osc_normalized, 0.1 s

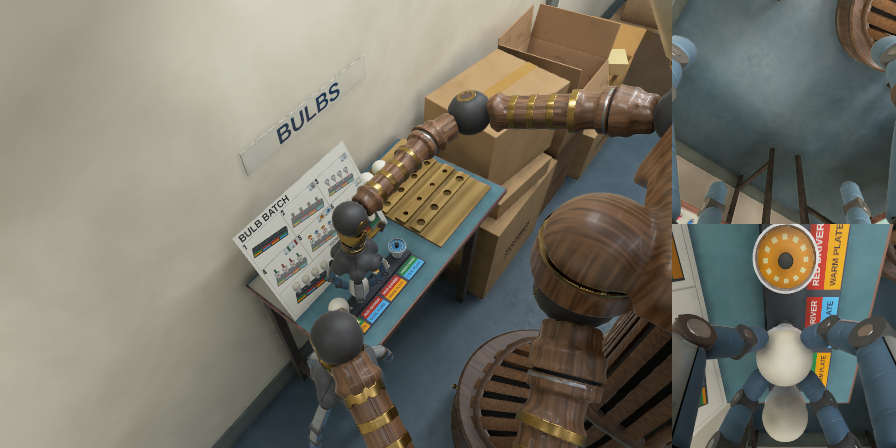R 554 262 92, 1 1 -100, -72 69 0, 49, tips 0 -34 177, 35 0 178, 0 35 178, -34 -1 178. L 318 538 261, 0 0 -100, 0 -100 0, 195, tips 0 110 179, 110 0 179, 0 -110 179, -110 0 179. Base. Camera 52 723 1219, 48 -40 -78, -74 -66 -11

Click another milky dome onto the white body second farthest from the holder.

[0.000, 0.000, 0.000, 0.000, 0.000, 0.000, 0.48, 0.000, -0.007, 0.002, 0.000, 0.000, 0.000, 0.000, 0.000, 0.000, -0.007, -0.001, 0.004, 0.000, 0.000, 0.000, 0.000, 0.000, 0.000, -1.00, 0.000, 0.000, 0.000, 0.000, 0.000, 0.000, 0.000, 0.000, 0.000, 0.000, 0.000, 0.000, 0.000, 0.000, 0.000]
